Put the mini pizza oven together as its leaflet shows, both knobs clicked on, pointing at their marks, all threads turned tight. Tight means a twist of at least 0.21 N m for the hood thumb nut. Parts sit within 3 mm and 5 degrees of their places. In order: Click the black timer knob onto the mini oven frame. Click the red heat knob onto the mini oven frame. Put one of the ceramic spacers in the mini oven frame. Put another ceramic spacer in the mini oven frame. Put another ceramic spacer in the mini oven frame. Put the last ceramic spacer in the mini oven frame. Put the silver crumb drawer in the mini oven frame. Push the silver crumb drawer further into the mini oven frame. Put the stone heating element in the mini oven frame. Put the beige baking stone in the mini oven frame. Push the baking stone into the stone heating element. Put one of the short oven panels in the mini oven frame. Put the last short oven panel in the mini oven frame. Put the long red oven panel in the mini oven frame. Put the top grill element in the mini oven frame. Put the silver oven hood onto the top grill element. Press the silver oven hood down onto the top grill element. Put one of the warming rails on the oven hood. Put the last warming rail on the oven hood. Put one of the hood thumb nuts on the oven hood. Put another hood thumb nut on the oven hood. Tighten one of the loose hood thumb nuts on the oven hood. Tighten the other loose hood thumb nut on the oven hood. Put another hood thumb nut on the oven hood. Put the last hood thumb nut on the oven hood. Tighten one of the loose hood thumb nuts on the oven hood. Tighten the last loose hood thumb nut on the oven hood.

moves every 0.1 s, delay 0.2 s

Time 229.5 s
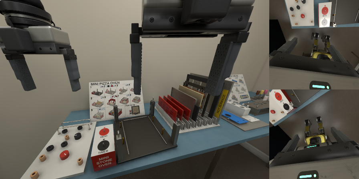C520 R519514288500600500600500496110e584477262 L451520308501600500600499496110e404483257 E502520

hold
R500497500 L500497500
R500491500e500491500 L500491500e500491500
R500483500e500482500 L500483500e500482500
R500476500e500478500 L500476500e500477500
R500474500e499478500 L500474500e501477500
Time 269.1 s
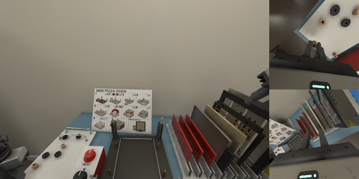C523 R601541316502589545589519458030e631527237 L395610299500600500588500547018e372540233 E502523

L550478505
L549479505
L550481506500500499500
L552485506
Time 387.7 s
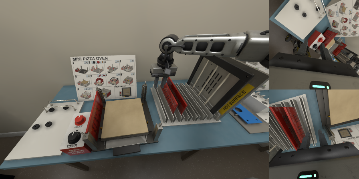C542 R542582350499600501400499492028e598519304 L392556291536586536565449556043e377528202 E492542

R529511510
R515511506
R505509503
hold
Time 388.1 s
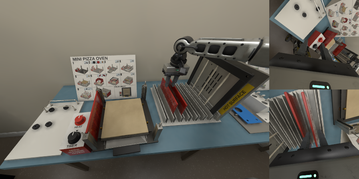C542 R554586354499600500400499492028e603522301 L392556291536586535565449556043e377528202 E492542

hold
hold
R500504499
R500509499
R500517499500501499500e498503502
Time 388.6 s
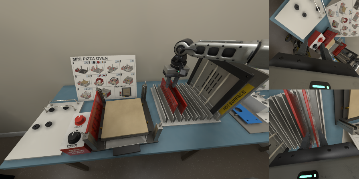C542 R555587354499600500400499492028e603523301 L392556291536586535565449556043e377528202 E492542

R500524500e497505503
R500527500500500500500
R501525500
R500517500
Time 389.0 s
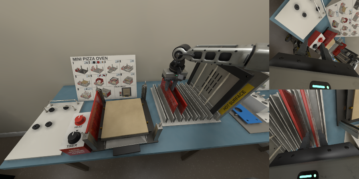C542 R555595354500600500400500493028e602526302 L392556291536586535565449556043e377528202 E492542

R500509500
R500503500
hold
hold
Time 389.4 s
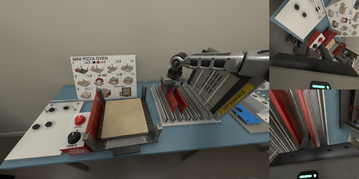C542 R555601354500600500400500493028e602528302 L392556291536586535565449556043e377528202 E492542

R500500500500500500472
hold
hold
hold
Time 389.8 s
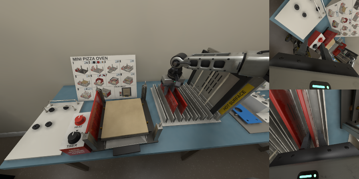C542 R555602354500600500400500493008e602528302 L392556291536586535565449556043e377528202 E492542

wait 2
R500494500
R500486500
R499472500
R498460499
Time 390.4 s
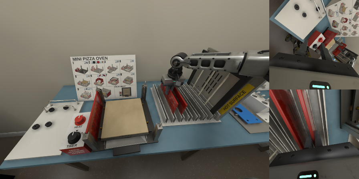C542 R555599354500600500400500493008e602527302 L392556291536586535565449557043e377528202 E492542

R495452496
R491450492
R485449488499499500500e497478497
R482449485e493476499
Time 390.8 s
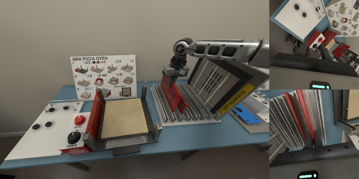C542 R553581352500600500400500493008e603520300 L392556291536586535565449557043e377528202 E492542

R480450483499498500500e492477499
R479452482e491479499
R476457480499499500500e489480500
R472465477499499500500
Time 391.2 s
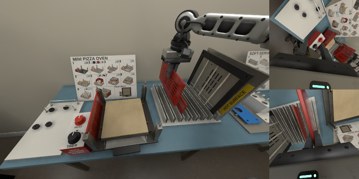C542 R544559345500600499400500491008e600510300 L392556291536586535565449556043e377528202 E492542

R466479472499498500500
R463493468
R467507471499499500500
R474518478499499500500
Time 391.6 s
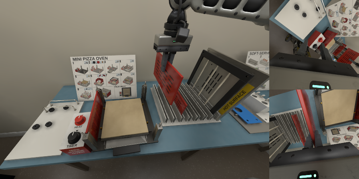C542 R530550333500600498401500489008e593504301 L392556291536586535565449556043e377528202 E492542

R485526488499499500500
R495528496
R499521500
R500511500
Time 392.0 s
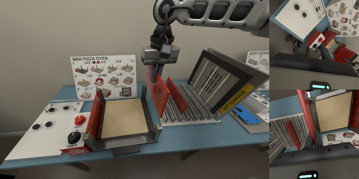C542 R523560327501600497401500488008e590507304 L392556291536586535565449557043e377528202 E492542

R500504500
hold
hold
hold
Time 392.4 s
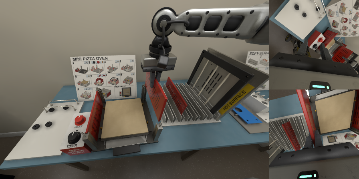C542 R523563327500600497401500488008e591508304 L392556291536586535565449556043e377528202 E492542

R500499499
R501501498e500498499
R501503498e500498499
R500503499
R500503500
R500504500
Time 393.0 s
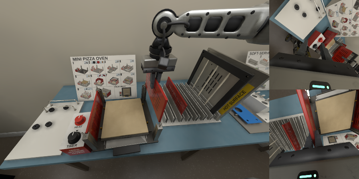C542 R523564327500600497401500488008e591508304 L392556291536586535565449556043e377528202 E492542

R500503501
R500501502
R499500502
R500501500501500500500
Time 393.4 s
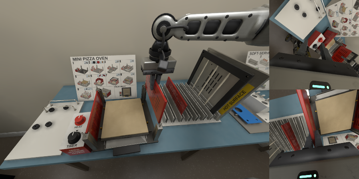C542 R523566327500600497401500488008e591509305 L392556291536586535565449556043e377528202 E492542

R500503498502500500500
R500503497503500501500
R500504498
R501504499501500500500
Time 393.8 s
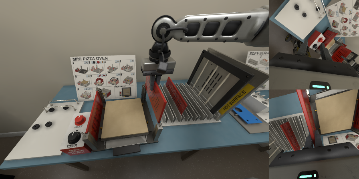C542 R523567327500600499401500488008e592509304 L392556291536586535565449556043e377528202 E492542

R500504499
R500503499
R500502499
hold
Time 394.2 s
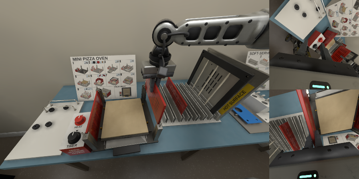C542 R523569327500600500401500488008e592510304 L392556291536586535565449556043e377528202 E492542

hold
hold
R500505500
R500513500
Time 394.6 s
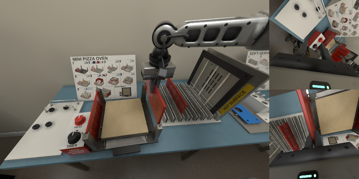C542 R523570326500600500401500488008e592510304 L392556291536586535565449556043e377528202 E492542

R500523499
R500529500
R500531500
R500531499
